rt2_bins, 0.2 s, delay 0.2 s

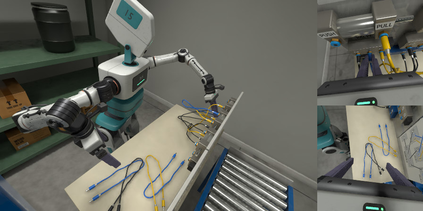R 255 -476 255, 22 34 -91, 85 -53 0, 128. L 674 145 166, 53 -16 -83, -28 -96 0, 12. Base. Camera 502 -760 764, -22 78 -59, 92 36 14

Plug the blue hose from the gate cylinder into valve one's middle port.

0 128 128 128 128 128 128 0 129 128 129 130 137 127 255 128 128 128
